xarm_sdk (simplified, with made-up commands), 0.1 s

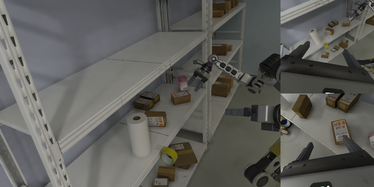R 260 -611 726, 68 -3 -74, -7 -100 -2, 97. L 431 49 938, 25 -89 -38, -90 -7 -43, 110. Camera 874 564 1360, -20 -88 -44, -95 28 -13
right.set_servo_cartesian([260.4, -611.2, 725.6, -178.6, -42.6, -5.0])
right.set_gripper_position(750)
left.set_servo_cartesian([430.8, 48.9, 938.4, -131.4, -54.8, -128.3])
left.set_gripper_position(850)

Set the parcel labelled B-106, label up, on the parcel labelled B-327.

right.set_servo_cartesian([264.1, -654.7, 706.8, -180.1, -41.5, -5.0])
left.set_servo_cartesian([430.9, 48.9, 938.3, -131.4, -54.8, -128.3])
